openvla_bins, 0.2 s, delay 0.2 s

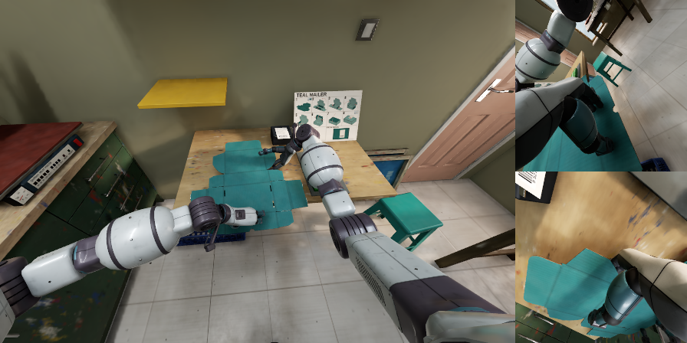R 34 -59 896, -97 20 10, 21 65 73, 80, tips 21 8 153, 30 108 154, 6 108 154. L -49 211 730, -2 36 93, -99 15 -8, 75, tips 21 -10 153, 30 -105 155, 6 -106 154. Base. Head -4 47. Camera 1489, 0 -68 -73

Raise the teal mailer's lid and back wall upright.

128 128 128 128 128 128 171 128 128 128 128 128 128 128 128 128 131 101 141 147 126 129 161 128 128 128 128 128 128 128 128 128 128 128 128 128 128
